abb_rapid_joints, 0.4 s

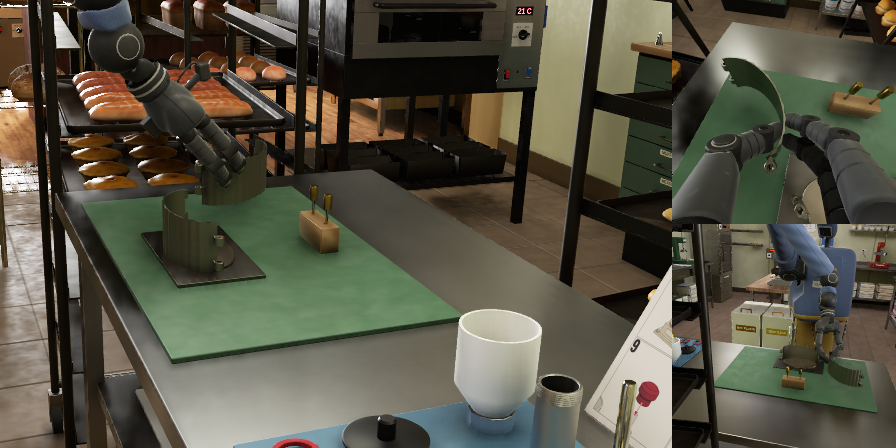R joints 131 12 -141 121 -42 -24 -81, 811 -58 101, 65 2 -76, 0 -100 -3, 0, tips 0 -11 176, 15 9 178, -15 7 178. Torso joints 618. Camera 149 -1361 495, 53 79 -31, 84 -55 4
MoveAbsJ [131.1,12.3,-141.3,120.9,-42.0,-23.8,-81.2], vmax, fine, tool0;
g_MoveTo 0.0;
Set_thumb [0.0,-10.7,176.0];
Set_index [15.2,8.8,177.5];
Set_middle [-15.2,7.4,178.2];
Set_torso [618.0];

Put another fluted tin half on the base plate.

MoveAbsJ [132.2,27.5,-146.4,124.6,-26.1,-24.9,-113.6], vmax, fine, tool0;
Set_thumb [0.0,8.5,166.2];
Set_index [15.2,-5.1,171.0];
Set_middle [-15.2,-9.6,170.4];
